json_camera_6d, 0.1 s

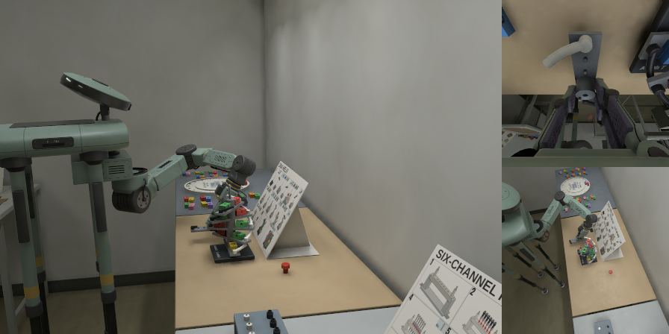R -150 207 1733, -50 86 8, 16 19 -97, 31. Base. Camera 1478, -2 -98 -20
{"arm": {"position": [-0.150, 0.207, 1.733], "rotation": [0.848, 0.475, 0.235, 0.162, 0.190, -0.968], "gripper": 0.031}, "base": [0.000, 0.000, 0.000]}

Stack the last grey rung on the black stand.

{"arm": {"position": [-0.151, 0.186, 1.726], "rotation": [0.838, 0.465, 0.285, 0.222, 0.187, -0.957], "gripper": 0.000}, "base": [0.000, 0.000, 0.000]}
